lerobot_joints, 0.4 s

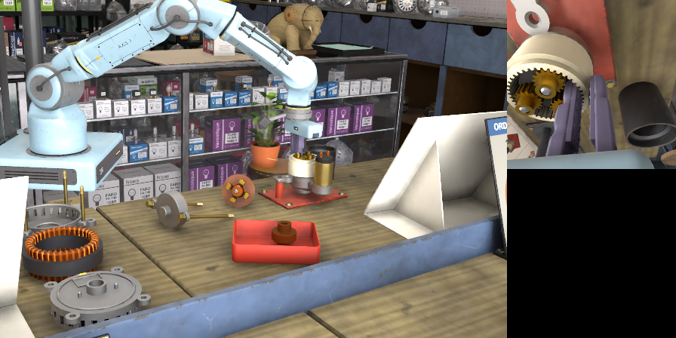R joints 17 55 23 73 -41 66 -43, 688 -59 106, 0 -1 -100, -56 83 0, 9. Torso joints 582. Base. Camera 615 -1601 527, -2 96 -29, 100 3 3
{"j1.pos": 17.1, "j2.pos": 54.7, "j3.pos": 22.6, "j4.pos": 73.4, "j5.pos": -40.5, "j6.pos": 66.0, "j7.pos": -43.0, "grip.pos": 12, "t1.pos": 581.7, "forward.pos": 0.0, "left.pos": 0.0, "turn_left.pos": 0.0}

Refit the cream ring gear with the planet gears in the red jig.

{"j1.pos": 17.1, "j2.pos": 55.1, "j3.pos": 22.6, "j4.pos": 73.4, "j5.pos": -40.5, "j6.pos": 65.6, "j7.pos": -42.9, "grip.pos": 26, "t1.pos": 581.7, "forward.pos": -0.1, "left.pos": 0.0, "turn_left.pos": 0.0}
